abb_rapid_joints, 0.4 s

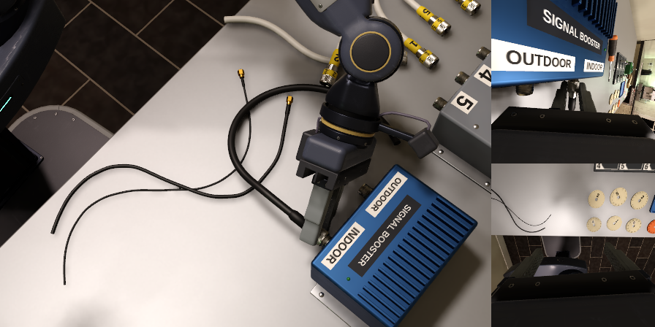R joints -40 6 -20 97 -17 85 23, 375 -176 302, 0 0 -100, 0 -100 0, 110. L joints 30 65 35 63 2 53 -17, 643 150 44, 19 -77 -61, -7 -63 77, 19. Torso joints 527. Camera 754 -34 780, -29 26 -92, 81 58 -9
T_ROB_R: MoveAbsJ [-39.8,5.6,-19.5,96.7,-17.0,85.4,22.7], vmax, fine, tool0;
T_ROB_R: g_MoveTo 110.0;
T_ROB_L: MoveAbsJ [30.3,64.7,35.0,63.4,2.2,52.9,-17.1], vmax, fine, tool0;
T_ROB_L: g_MoveTo 19.2;
Set_torso [527.3];

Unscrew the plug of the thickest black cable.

T_ROB_R: MoveAbsJ [-39.8,5.7,-19.5,96.6,-17.0,85.4,22.7], vmax, fine, tool0;
T_ROB_L: MoveAbsJ [30.3,64.7,34.9,63.5,2.2,53.2,-16.8], vmax, fine, tool0;
T_ROB_L: g_MoveTo 32.9;
